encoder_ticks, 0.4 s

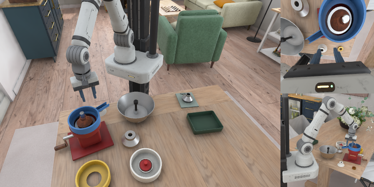R joints -12 24 108 0 49 -42, 546 102 198, -1 0 -100, 81 -59 -1, 42. Torso joints 485. Base. Camera 972 600 756, -67 -35 -66, -47 88 0
1914,2320,3275,2050,2601,1567,42,485,0,0,2048

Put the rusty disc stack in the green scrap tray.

1896,2402,3056,2050,2738,1591,42,484,0,0,2048
